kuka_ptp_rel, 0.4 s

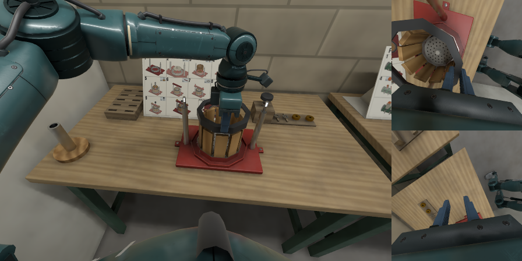R joints 125 67 -110 74 -80 106 -65, 456 -493 284, 0 0 -100, -95 31 0, 33. L joints 109 3 -106 76 113 -81 -23, 469 -47 182, -1 0 -100, -100 2 1, 14. Torso joints 358. Base. Head 5 43. Camera 112 7 492, 73 6 -68, 8 -100 0

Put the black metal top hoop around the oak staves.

L: PTP_REL {A1 -0.51, A2 -0.04, A3 -0.23, A4 -0.08, A5 -0.40, A6 0.37, A7 -0.05}
L: GRIP(0.0)
